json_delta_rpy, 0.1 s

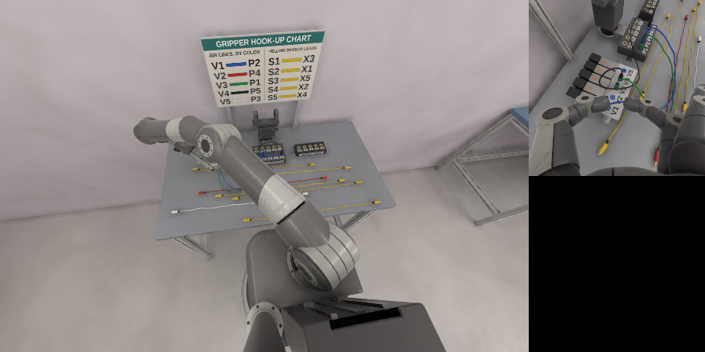R 663 330 1011, 21 -65 -73, -94 -34 3, 20, tips 0 -23 158, 30 125 157, 0 20 160, -30 125 157. Base. Camera 7 147 1763, 51 -8 -86, -15 -99 0

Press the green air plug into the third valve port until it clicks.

{"arm": {"position": {"x": 1.6, "y": -6.8, "z": -13.3}, "rotation": {"roll": 0.2, "pitch": 0.0, "yaw": -0.6}}}
